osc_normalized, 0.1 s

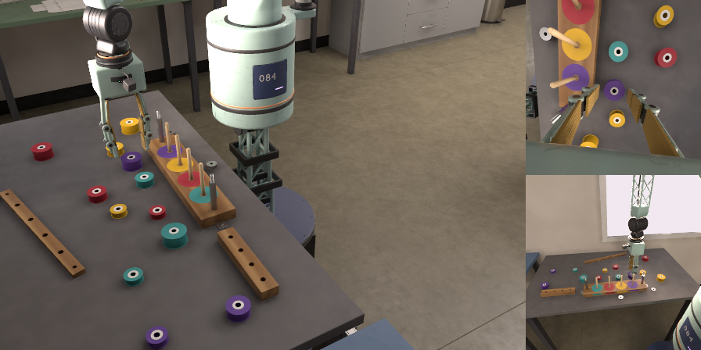R 248 -498 870, 0 0 -100, 2 -100 0, 71. Base. Camera 1492 -731 1574, -74 38 -56, 46 89 -1

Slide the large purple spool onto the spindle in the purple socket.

[0.000, 0.000, 0.000, 0.000, 0.000, 0.000, 0.19, 0.000, 0.000, 0.000]
